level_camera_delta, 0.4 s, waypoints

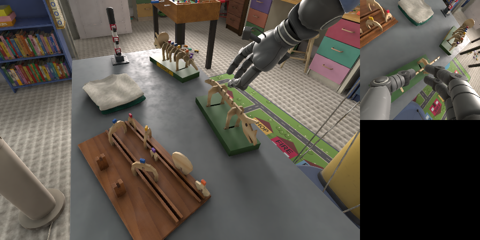R 173 300 531, -37 82 44, 30 -34 89, 20, tips 0 -22 176, 15 20 178, -15 20 178. Camera 500, 1 67 74, 100 -2 0

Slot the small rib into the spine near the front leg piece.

R428513495489542494499t500500500i500500500m500500499
